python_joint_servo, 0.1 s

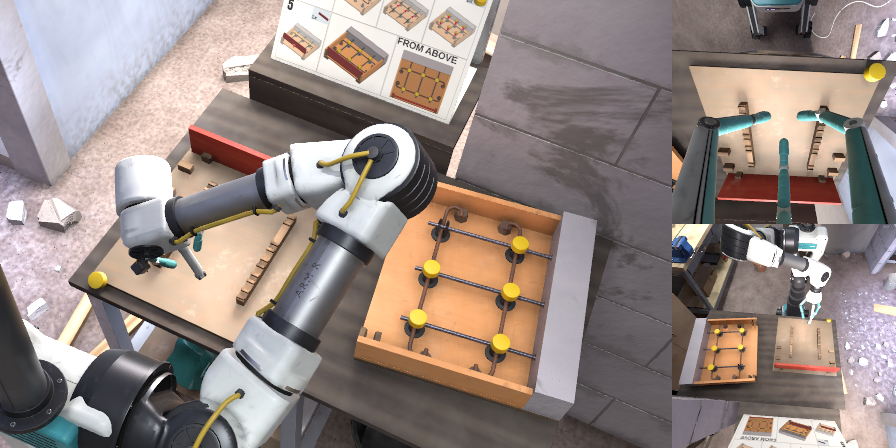R joints 125 17 -111 140 89 -69 61, 401 35 109, 22 -2 -98, 50 86 9, 45, tips 0 -29 199, 25 14 200, -25 14 199. Torso joints 283. Base. Camera -187 -400 1243, 55 16 -82, 37 -93 6
arm.servo_j([2.175, 0.303, -1.939, 2.446, 1.554, -1.206, 1.056])
arm.gripper.move(0.045)
arm.move_thumb(0.000, -0.029, 0.199)
arm.move_index(0.025, 0.014, 0.200)
arm.move_middle(-0.025, 0.014, 0.199)
torso.move(0.283)
base.move(0.000, 0.000, 0.000)

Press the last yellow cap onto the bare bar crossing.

arm.servo_j([2.171, 0.068, -1.915, 2.442, 1.438, -1.241, 1.332])
arm.move_index(0.025, 0.014, 0.199)
